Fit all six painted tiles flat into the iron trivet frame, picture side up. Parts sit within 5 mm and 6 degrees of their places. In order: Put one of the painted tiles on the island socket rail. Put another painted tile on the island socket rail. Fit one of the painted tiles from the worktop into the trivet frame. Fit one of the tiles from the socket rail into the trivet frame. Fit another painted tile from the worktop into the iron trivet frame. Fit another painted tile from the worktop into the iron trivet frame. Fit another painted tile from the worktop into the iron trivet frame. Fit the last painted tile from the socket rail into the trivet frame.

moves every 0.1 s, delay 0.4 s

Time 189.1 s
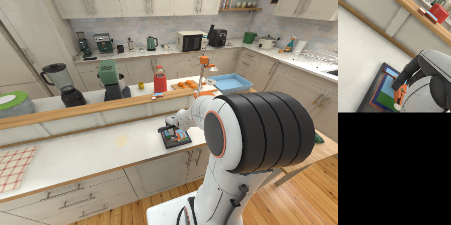C541 R502671383500600500471500596030t521531676i522601678m509564589r486560580l469560572e526536279 E483541

hold
hold
hold
R500502500498500501500
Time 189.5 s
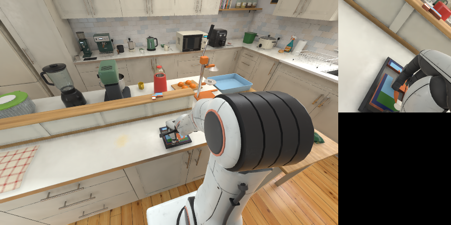C541 R503674380500600499470501596030t521531676i522601678m509564589r486560580l469560572e526536279 E483541

R501504500495500501500
R502505500495500500500t503525494r500501499
R502504500496500500500
R501505499
R501505500
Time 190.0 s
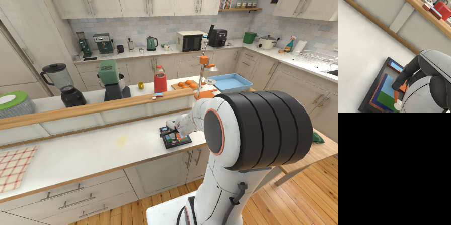C541 R503675380500600498470502595030t521531676i522601678m509564589r486560580l469560572e526536280 E483541

R500505499
R500505499
hold
hold
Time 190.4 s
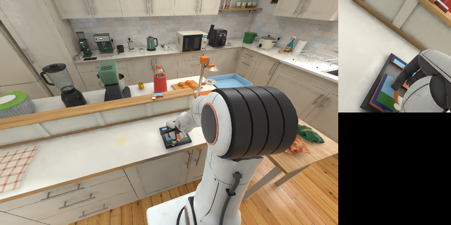C541 R503677380499600492470507595030t522531676i522601678m509564589r486561579l469560572e526536284 E483541

R501499500
hold
hold
hold
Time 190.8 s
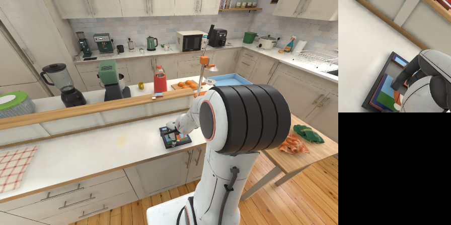C541 R503680380499600492470507595030t522531676i522601678m509564589r486561579l469560572e526537286 E483541

hold
Rt501515497i501486497
Rt500503500i500498500
Rt500499500i500501500
Rt500498500i500501500
Rt500498500i500502500
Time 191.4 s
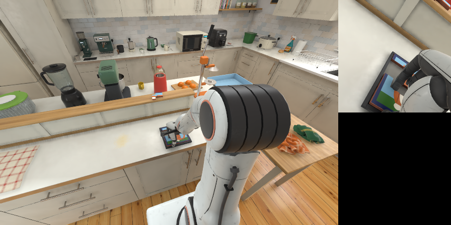C541 R503680380499600492470507595030t522531676i522601678m509564589r486561579l469560572e526537286 E483541

R500500499t500497500i500503500
Rt500495500i500505500m500499505r500499502l501498503
Rt500495500m500499508r500499505l500498505
Ri500503500m500500508r500496507l501497508
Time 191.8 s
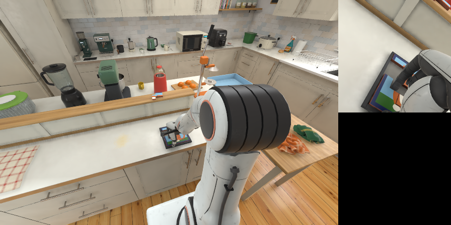C541 R503680380499600492470507595033t522529676i522603678m509564589r486561579l469560572e526537286 E483541

Rm500500508r500498508l501498507
Rm500499507r500500506l500500504
Ri500501500m500499506r500500506l500500502
Rr500500503l501500502
Rm500500502r500500503l501500502
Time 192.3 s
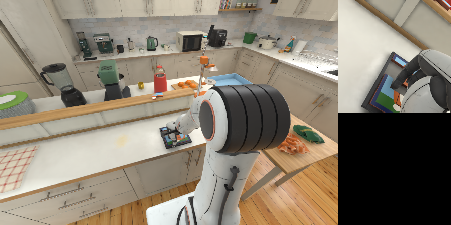C541 R503680380499600492470507595040t522524676i522608678m509563597r486559584l469557577e526537286 E483541

Rr500500502l501500502
R500495500t500496500i500504500l500499502
R500486500t500492500i500508500
R500476501
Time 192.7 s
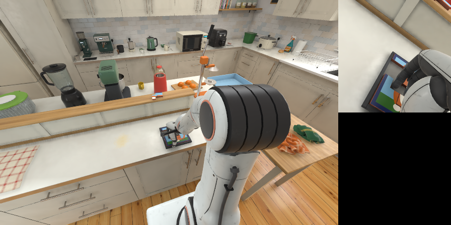C541 R503680380499600492470507595040t522524676i522609678m509562604r486557592l469556582e526537286 E483541

R499470505
R497465511500501500500l501500500
R495460519500502500500
R494457524501502500500
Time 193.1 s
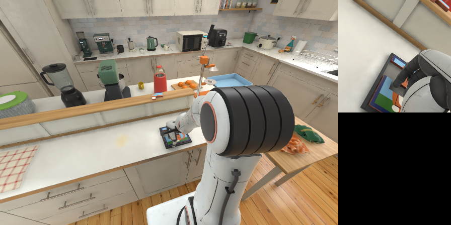C541 R503677380499600492470507595046t522520676i522613678m509562605r486557594l469555585e526536283 E483541

R493455527501502500500
R491456530501502500500
R490461535501502499500
R489468539502502499500
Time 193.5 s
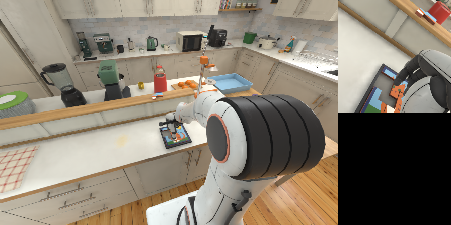C541 R501662385499600493472506596052t522516676i522617678m509562605r486557594l470555585e526535276 E483541

R487475544502502500500
R486481546502502500500
R485487549502502500500
R485492550502502500500
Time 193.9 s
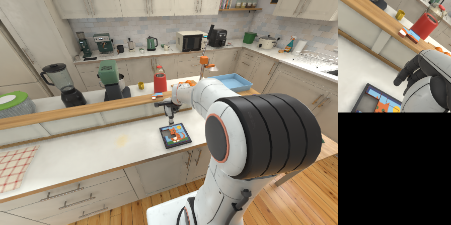C541 R498644399499600495475505597052t522516676i522617678m509562605r486557594l470555585e526536278 E483541

R486494550503502501500
R485493550503502501500
R485492549503503500500
R486493548503502500500
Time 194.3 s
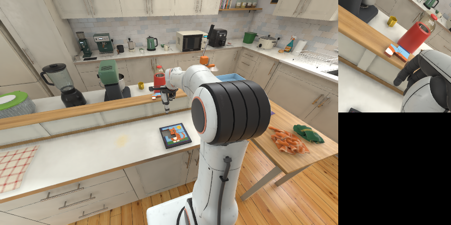C541 R491635419500600496478504597052t522516676i522617678m509562605r486557594l470555585e523539293 E483541

R487495545503502500500
R489498540503502500500
R491503529
R495505518
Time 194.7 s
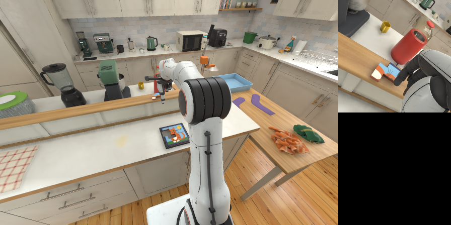C541 R485632442500600498482502598052t522516676i522617678m509562605r486557594l470555585e518547312 E483541

R498503508
R500500501
hold
hold
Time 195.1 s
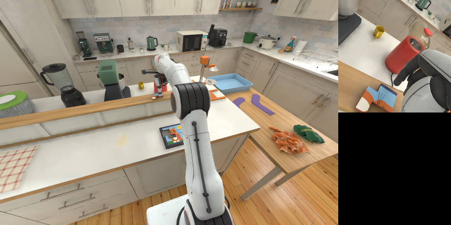C541 R480632459500600499484501599052t522516676i522617678m509562605r486557594l470555585e514559326 E483541

R500502499501500500500t500505500i500496500
R500504499t500506500i500495500
R499507499501500500500i500495500
R499508499t500504500i500495500
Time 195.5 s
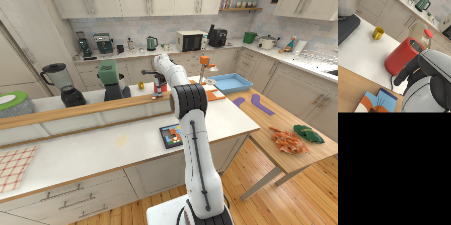C541 R479633461500600500484500599052t522516676i522617678m509562605r486557594l470555585e514560328 E483541

R500509499t500504500i500495500
R501507499i500495500
R501505499t500504500i500496500
R501503499t500504500i500496500
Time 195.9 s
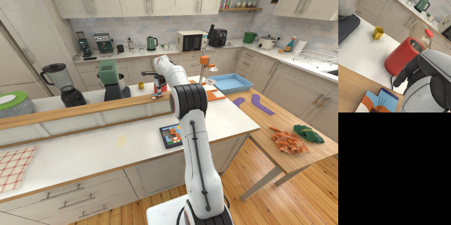C541 R479635461500600501484499599045t522521676i522612678m509562605r486557594l470555585e513560328 E483541

R501502499t500504500i500496500
Rt500504500i500496500
R500502499t499505500i499496500
R500503499i499496500
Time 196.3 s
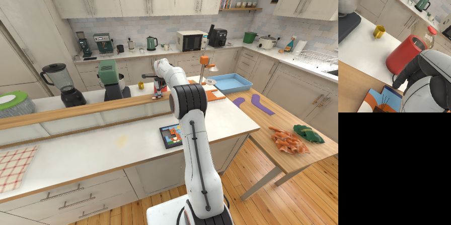C541 R478639461500600501484499599038t522525676i522606678m509562605r486557594l470555585e513560328 E483541

Rt500505500i500501500
Rt501509499i501492499m500500499r500500498l500500499
Rt501518496i502483496m500499495r500500496l500500496
Rt502526494i503475494r500500496l501501496
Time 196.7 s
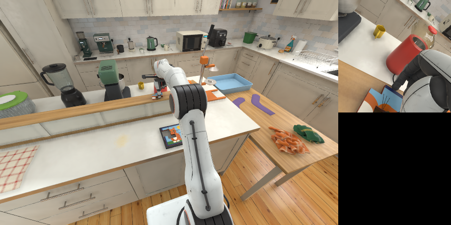C541 R478639461500600501484499599033t521528677i521602678m509562605r486557594l470555585e513560329 E483541

Rm500500495r500500496l501501496
Rt502526494i503476494m500500495r500500496l501501496
Rr500500496
Rm500500496r500501496l500501497
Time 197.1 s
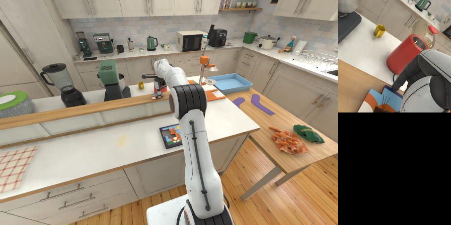C541 R478639461500600501484499599030t521530676i522600678m509562602r486557591l470555582e513561329 E483541

R501502499m500500496r500501496l500501497
R501496499
R501489498m500500496r499501496l500501497
R502480493
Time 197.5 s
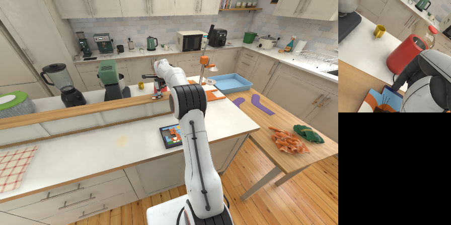C541 R478639461500600501484499599029t521530676i522600678m509561596r486557586l470557577e513561329 E483541

R504476486501499500500m500501497r499501497l500501498
R505482482501494500500
R505492481500488500500m500502499r500502499l500501499
R505497479499484500500
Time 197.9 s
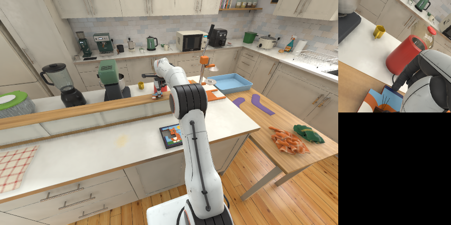C541 R479637461500600501484499599029t521530676i522600678m509562592r486558582l469558574e513560328 E483541

R506497477499482500500
R507497473499481500500
R508499471499482501500
R507501471499482501500
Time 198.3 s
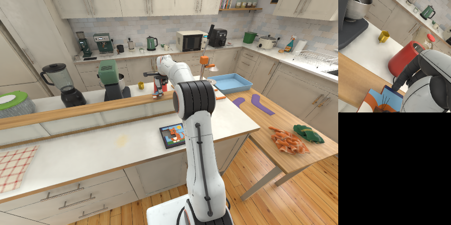C541 R480631453500600502472498596030t521530676i522600678m509563589r486560580l469559572e516554322 E483541

R507504471499482500500
R507507472499482500500
R507509473498482501500
R507511476498482501500
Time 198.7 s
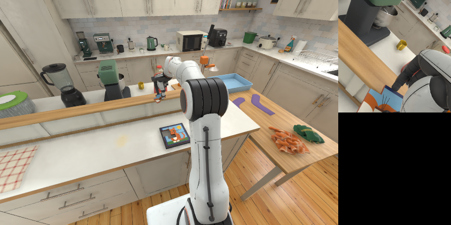C541 R483631442500600502447498585030t521530676i522600678m509564589r486560580l469560572e520549315 E483541

R506514477498482500500
R506518478499481500500
R505519479499482500500
R505522480498482500500
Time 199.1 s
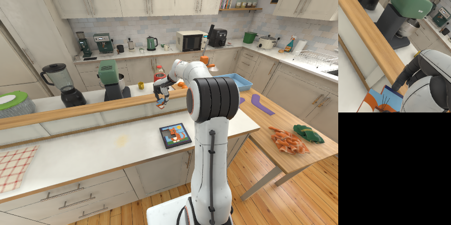C541 R486634430500600502426498568030t521530676i522600678m509564589r486560580l469560572e523546310 E483541

R505524480498481500500
R505525481499482500500
R505525481499482500500
R505524481499482500500
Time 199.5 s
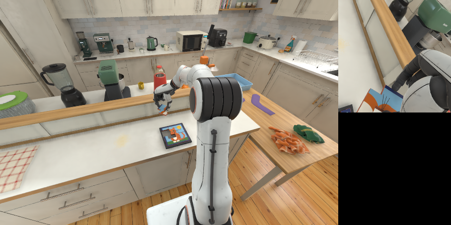C541 R488642421500600502411499545030t521530676i522600678m509564589r486560580l469560572e525546311 E483541

R505525481498482500500
R505524481498482499500
R505523482499482499500
R504521484499482500500
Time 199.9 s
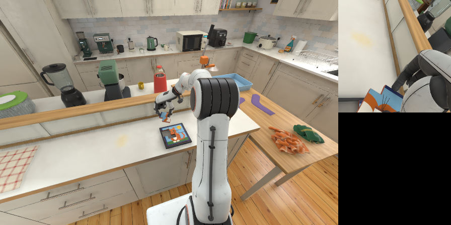C541 R490653413500600502402499519030t521530676i522600678m509564589r486560580l469560572e526548315 E483541

R503519486499482500500
R503517488499484499500
R502515488499488499500
R502516490499493500500
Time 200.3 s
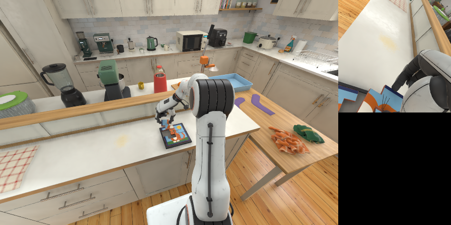C541 R492663405500600501400500492030t521530676i522600678m509564589r486560580l469560572e527551320 E483541

R503516491499498500500
R502511494
R501503497
hold
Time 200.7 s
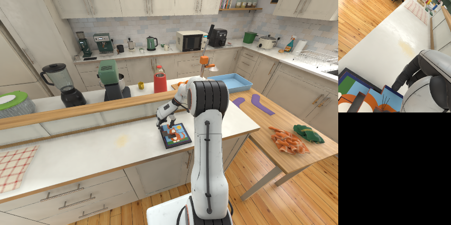C541 R493671400500600501404500471030t521530676i522600678m509564589r486560580l469560572e526555324 E483541

hold
R500500499499499497500
R500502499499498495500
R499503499499499495500
R500503498500500497500
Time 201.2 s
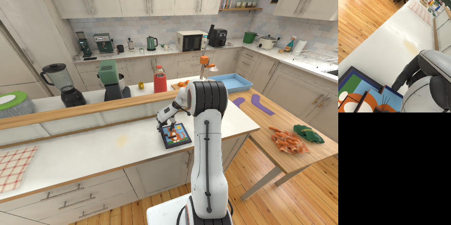C541 R493675399500600500404500470030t521530676i522600678m509564589r486560580l469560572e526556325 E483541

R500504498500499498500
R500504499
R500502499500500500500
R501500499
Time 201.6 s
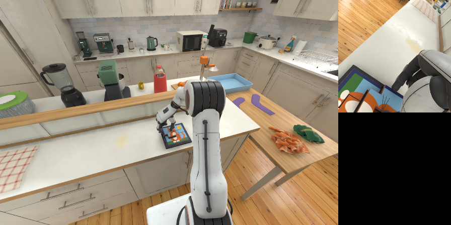C541 R493676398506600499405505469030t521530676i522600678m509564589r486560580l469560572e525557326 E483541

hold
hold
Rt502519496i502482496r500501499
Rt501507499i501494499
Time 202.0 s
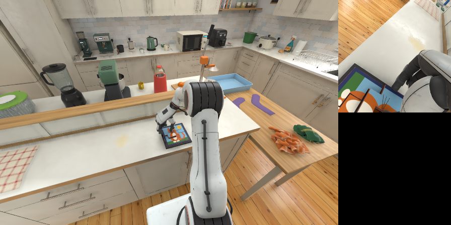C541 R493678398507600498405506468030t521530676i522600678m509564589r486560580l469560572e524557327 E483541

Rt500499500i500501500r500499500
Rt500499500i500501500r500499500
Rt500498500i500501500
Rt500494500i500506500m500499505r500499502l501498503
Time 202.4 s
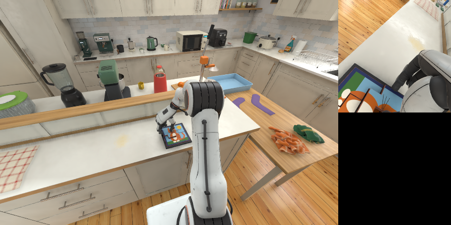C541 R493678398507600499405506468031t521530676i521600678m509564589r486561580l469560572e524557327 E483541

Ri500507500m500498510r500499505l500498505
Ri500506500m500498511r500499505l501497508
Rm500500508r500498509l501498507
Rm499500506l501500504
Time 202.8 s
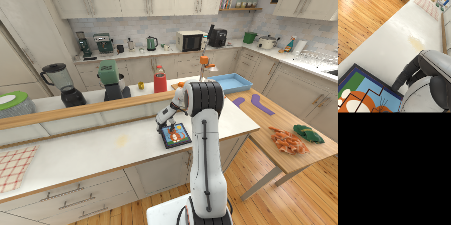C541 R493678398507600499405506468033t521528676i522602678m509564590r486560580l469559572e524557327 E483541

Rr500499506l501500502
Rl500500503
Rm500500501r500500503
Rl500500502
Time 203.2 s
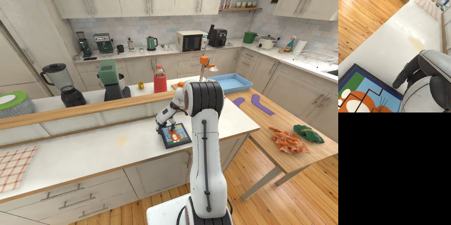C541 R493678398507600499405506468040t522524676i521609678m509562602r486557588l469556581e524557327 E483541

hold
R500498499t500497500i500503500
R500488499t500492500i500509500
R501477499t500487500i500514500
R504468502t500488500
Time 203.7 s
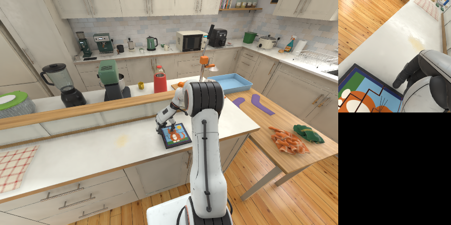C541 R493678398507600499405506468040t522524676i522609678m509562605r486557594l469556584e524557327 E483541

R507463505500500501500i500506500
R513458512500500502500
R519456517500500503500
R522456519500500503500
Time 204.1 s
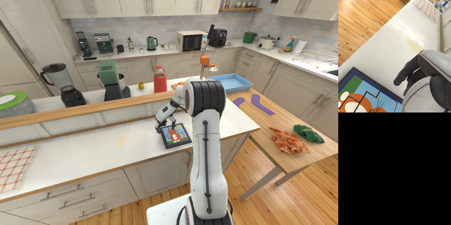C541 R494672398507600499405506468056t522514676i521620678m509562605r486557594l469556584e524556325 E483541

R521459518500500503500
R517467515500500502500
R512476510500500502500
R506488505
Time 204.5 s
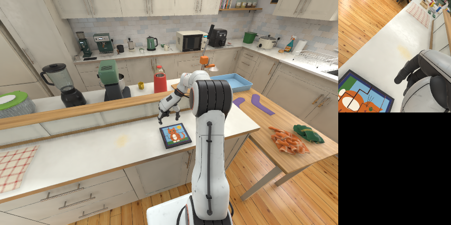C541 R500654404503600500405503468062t521509676i521623678m509562605r486557594l469556584e527553322 E483541

R502496501
hold
hold
hold
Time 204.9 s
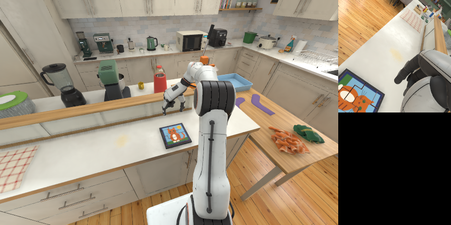C541 R506641410499600500405499468062t521509676i521623678m509562605r486557594l469556584e530555324 E483541

hold
hold
hold
hold
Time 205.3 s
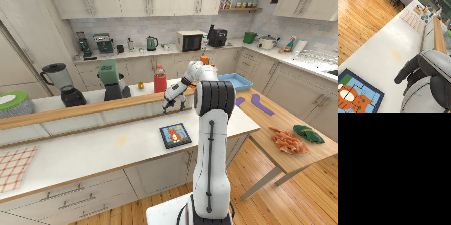C541 R506641411500600500405500468062t521509676i521623678m509562605r486557594l469556584e531555325 E483541

hold
hold
hold
hold
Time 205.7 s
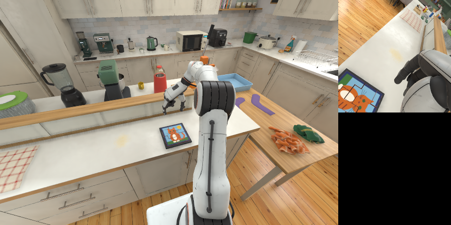C541 R506641411500600500405500468062t521509676i521623678m509562605r486557594l469556584e531555325 E483541

hold
hold
hold
hold
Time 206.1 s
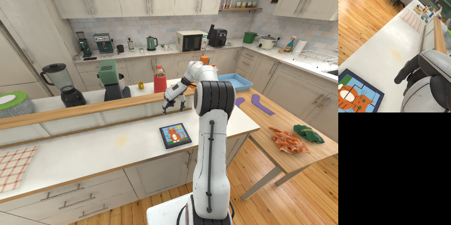C541 R506641411500600500405500468062t521509676i521623678m509562605r486557594l469556584e531555325 E483541

done
